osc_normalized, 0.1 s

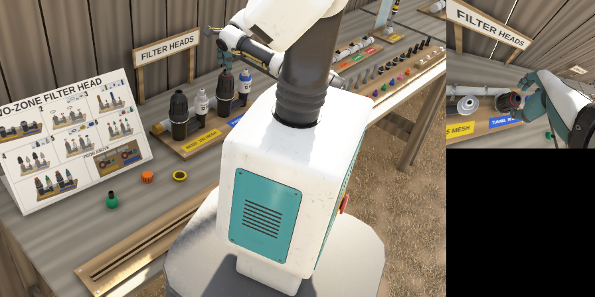R 416 -716 226, 0 0 -100, 65 -76 0, 53, tips 15 13 124, 24 81 126, 6 81 125, -10 41 66, -21 39 59. Base. Camera -120 497 987, 30 -70 -65, -89 -44 6

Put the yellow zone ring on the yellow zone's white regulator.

[0.013, 0.153, 0.020, -0.005, -0.002, 0.022, -0.20, 0.000, 0.000, 0.000, 0.000, 0.000, 0.000, 0.000, 0.000, 0.000, 0.000, 0.000, 0.000, 0.000, 0.000, 0.000, 0.000, 0.000, 0.000]
